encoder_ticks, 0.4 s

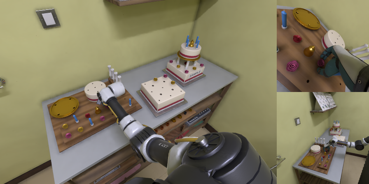R joints 31 7 68 13 -63 -11, 609 -275 53, 0 0 -100, 99 12 0, 39, tips 15 20 124, 24 74 126, 7 74 125, -10 40 66, -22 39 60. Torso joints 451. Base. Head -41 44. Camera 54 -58 717, 54 -47 -70, -66 -76 0
2399,2128,2826,2192,1334,1924,39,15,20,124,24,74,126,7,74,125,-10,40,66,-22,39,60,451,0,0,2048,1582,2548

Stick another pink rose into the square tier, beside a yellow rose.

2399,2128,2824,2192,1336,1924,28,15,27,124,24,73,125,7,65,125,-10,40,66,-21,39,60,451,0,0,2048,1583,2547
